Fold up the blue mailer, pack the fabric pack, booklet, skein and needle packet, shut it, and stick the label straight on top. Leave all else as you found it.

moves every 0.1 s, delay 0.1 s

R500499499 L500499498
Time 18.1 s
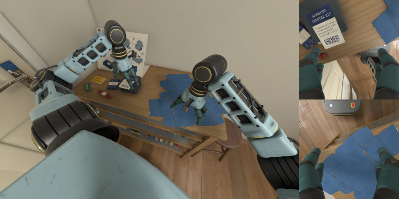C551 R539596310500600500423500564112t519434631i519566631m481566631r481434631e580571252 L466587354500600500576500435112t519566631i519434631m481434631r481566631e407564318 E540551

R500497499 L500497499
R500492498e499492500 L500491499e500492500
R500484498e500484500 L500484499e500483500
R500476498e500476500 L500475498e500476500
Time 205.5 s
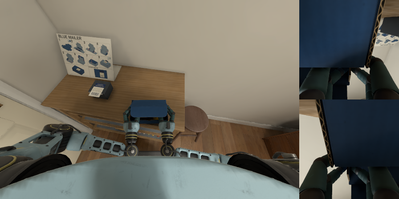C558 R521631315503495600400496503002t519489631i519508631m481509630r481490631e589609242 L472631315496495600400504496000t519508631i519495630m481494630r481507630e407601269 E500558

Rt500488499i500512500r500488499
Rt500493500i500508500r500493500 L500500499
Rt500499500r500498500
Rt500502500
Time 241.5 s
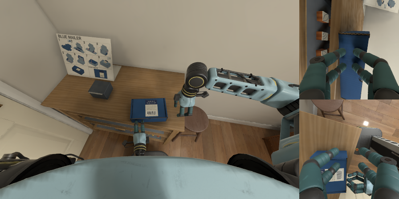C558 R537615306501600491508491401040t519472631i519528631m481528631r481472631e607559281 L482648298492531595497405531009t519514630i519488630m481489630r481511630e413613242 E500558

Lt500494497i500509496
L499498497t500508503i500489504m500489503r500510503
L496493487t500508503i500488504
L490485476t500510502i500486503m500487502r500512502
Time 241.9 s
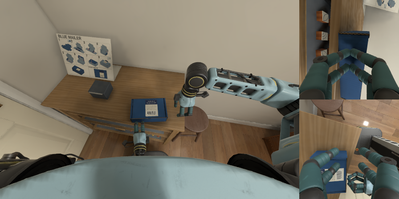C558 R537615306501600491508491401040t519472631i519528631m481528631r481472631e607559281 L482647298492531595497405531005t519512630i519491629m481491630r481510629e412612241 E500558

L478476475t500506501i500491501m500491501r500508501
L466470480t500505500i500494500m500494500r500506500
L456466488t500506500i500494500m500494500r500506500
L452465492t500505500i500494500m500495500r500506500
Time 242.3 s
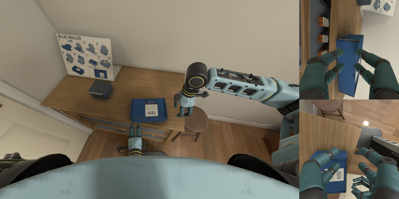C558 R537615306501600491508491401040t519472631i519528631m481528631r481472631e607559282 L474639291492532594497405532025t519521631i519480631m481480631r481520631e401607238 E500558

L450464494t500506500i500493500m500493500r500507500e453462500
L453466495
L467476496t500503500
L484487498
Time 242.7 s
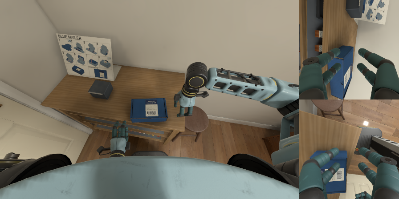C558 R537615306501600491508491401040t519472631i519528631m481528631r481472631e607559281 L459628289493532594497405532037t519527631i519473631m481474631r481527631e388596238 E500558

hold
hold
L500500499
hold
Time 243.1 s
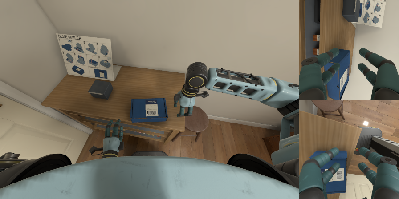C558 R537615306501600491508491401040t519472631i519528631m481528631r481472631e607559281 L455625288492531595497405531039t519528631i519472631m481472631r481528631e385592237 E500558

hold
hold
hold
hold
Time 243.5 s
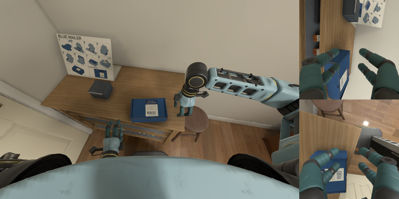C558 R537615306501600491508491401040t519472631i519528631m481528631r481472631e607559281 L455625288492531595497405531039t519528631i519472631m481472631r481528631e385593237 E500558

hold
hold
hold
hold
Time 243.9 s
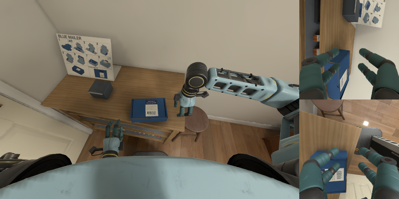C558 R537615306501600491508491401040t519472631i519528631m481528631r481472631e607559281 L455625288492531595497405531039t519528631i519472631m481472631r481528631e385593237 E500558

done
